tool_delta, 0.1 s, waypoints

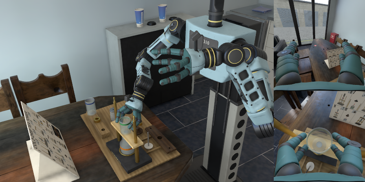R -100 788 1013, -46 71 -54, -77 -1 64, 63, tips 19 -40 131, 19 39 131, -19 40 131, -19 -39 131. L 49 347 723, -99 7 -11, -11 -2 99, 112, tips 19 66 131, 19 -66 131, -19 -66 131, -19 66 131. Base. Camera 992, -3 51 86, 100 6 0

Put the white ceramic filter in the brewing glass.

R500500499500501500507t500497500i500505500m500504500r500494500 L500501500499500500500i500500500 B500501500
